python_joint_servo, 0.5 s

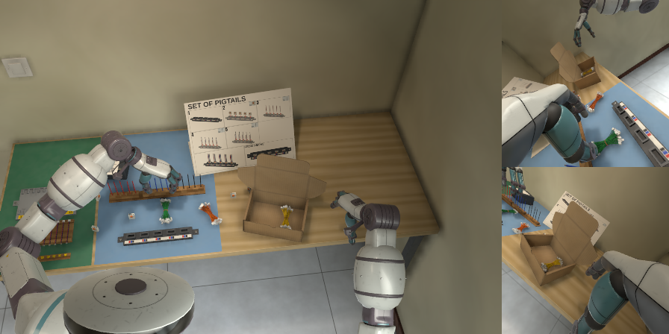R joints 64 43 -11 96 65 -83 -18, 790 -366 968, 7 6 -100, 81 58 9, 119, tips 21 -14 152, 30 128 154, 6 131 154. L joints 74 51 -34 98 87 -80 -34, 731 283 948, 0 0 -100, -42 91 0, 59, tips 22 -18 153, 30 -97 154, 6 -97 155. Torso joints 426. Base. Camera -200 -341 2403, 60 19 -78, 31 -95 1
right.servo_j([1.125, 0.742, -0.185, 1.675, 1.129, -1.446, -0.313])
right.gripper.move(0.119)
right.move_thumb(0.021, -0.014, 0.152)
right.move_index(0.030, 0.128, 0.154)
right.move_middle(0.006, 0.131, 0.154)
left.servo_j([1.294, 0.896, -0.594, 1.715, 1.510, -1.394, -0.592])
left.gripper.move(0.059)
left.move_thumb(0.022, -0.018, 0.153)
left.move_index(0.030, -0.097, 0.154)
left.move_middle(0.006, -0.097, 0.155)
torso.move(0.426)
base.move(0.000, 0.000, 0.000)

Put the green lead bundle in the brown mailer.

right.servo_j([1.127, 0.742, -0.185, 1.675, 1.129, -1.446, -0.313])
right.move_thumb(0.022, -0.014, 0.152)
right.move_index(0.030, 0.130, 0.154)
right.move_middle(0.006, 0.130, 0.154)
left.servo_j([1.224, 0.888, -0.630, 1.692, 1.472, -1.310, -0.639])
left.gripper.move(0.048)
left.move_thumb(0.022, -0.024, 0.153)
left.move_index(0.030, -0.092, 0.154)
left.move_middle(0.006, -0.092, 0.155)
